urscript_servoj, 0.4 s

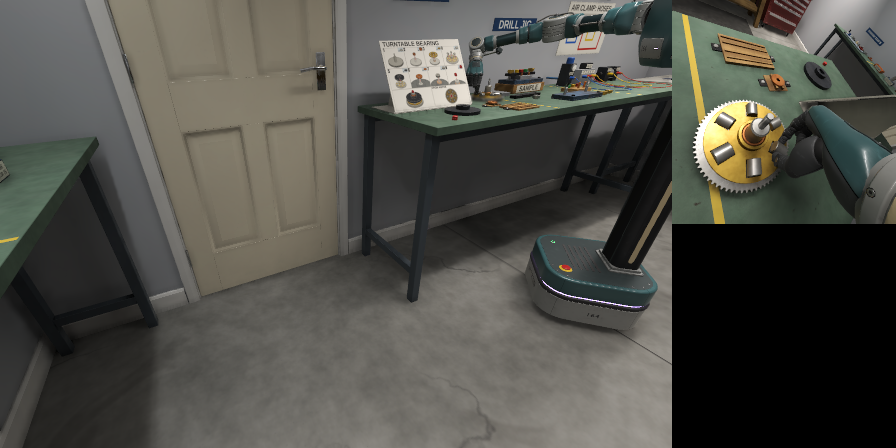R joints 86 49 -102 42 136 -88 -100, 582 -364 889, -7 1 -100, 1 100 1, 6, tips 17 31 124, 17 60 124, 7 45 63, -10 43 56, -22 42 50. Torso joints 666. Base. Camera 700 1440 1100, 29 -82 -50, -95 -32 -2
servoj([1.5079, 0.8474, -1.7878, 0.7351, 2.3757, -1.5331, -1.7472])
rq_move(238)
set_thumb([0.017, 0.031, 0.124])
set_index([0.017, 0.060, 0.124])
set_middle([0.007, 0.045, 0.063])
set_ring([-0.010, 0.043, 0.056])
set_little([-0.022, 0.042, 0.050])
set_torso([0.666])
set_base([0.000, 0.000, 0.0000])

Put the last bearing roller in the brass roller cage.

servoj([1.5078, 0.8465, -1.7877, 0.7337, 2.3755, -1.5328, -1.7482])
rq_move(234)
set_thumb([0.017, 0.030, 0.124])
set_index([0.017, 0.062, 0.125])
set_middle([0.007, 0.045, 0.062])
set_base([0.000, 0.000, 0.0002])
